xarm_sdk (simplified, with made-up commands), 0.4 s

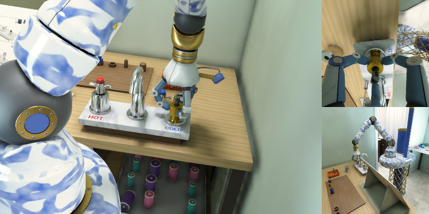R 443 -196 925, 0 0 -100, -81 59 0, 32, tips 0 -24 132, 20 13 132, -21 12 133. Base. Camera -282 -191 1372, 85 4 -52, 11 -99 10
arm.set_servo_cartesian([442.7, -195.7, 925.1, -179.8, 0.1, -126.2])
arm.set_gripper_position(192)
arm.move_thumb(0.0, -23.7, 131.7)
arm.move_index(20.2, 12.5, 131.7)
arm.move_middle(-21.2, 12.4, 133.0)
base.move(0.0, 0.0, 0.0)

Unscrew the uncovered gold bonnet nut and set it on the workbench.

arm.set_servo_cartesian([443.0, -195.8, 924.7, -179.8, 0.1, -173.2])
arm.set_gripper_position(219)
arm.move_thumb(0.0, -26.7, 131.7)
arm.move_index(22.8, 13.2, 132.0)
arm.move_middle(-22.7, 13.1, 131.9)
base.move(0.1, 0.1, 0.0)
